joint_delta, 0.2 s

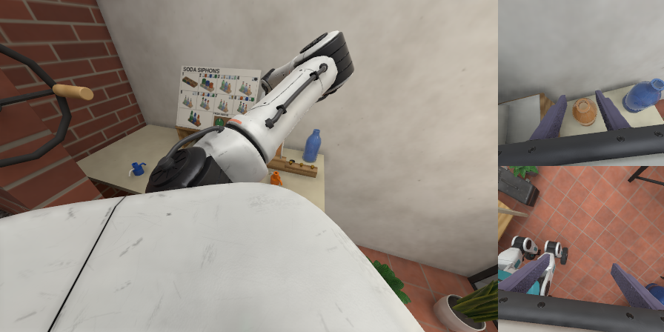R joints 18 109 14 128 -55 102 -138, 264 -352 298, 0 0 -100, 0 -100 0, 128. L joints 116 29 105 73 94 45 121, 385 831 204, 38 51 -77, 80 -59 0, 60. Torso joints 311. Base. Head 79 38. Camera 86 84 532, 15 77 -62, 98 -19 0

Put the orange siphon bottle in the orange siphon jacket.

L490505531515526472456500 B500500500
